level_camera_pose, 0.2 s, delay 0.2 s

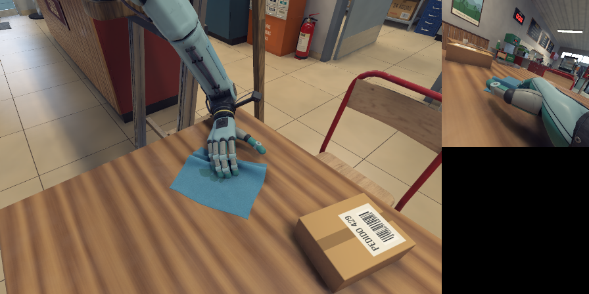R 47 484 464, 25 79 -56, -24 -51 -83, 41, tips 91 48 93, 21 98 125, 4 109 125, -12 113 119, -29 99 105. Camera 1213, 1 67 74, 100 -1 0
R512621366525579444476449417041t500500500i500500500m500500500r500500500l500500500

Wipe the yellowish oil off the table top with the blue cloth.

R504622377525580446475451416038t500501500i500498500m500497501r500497501l500500501
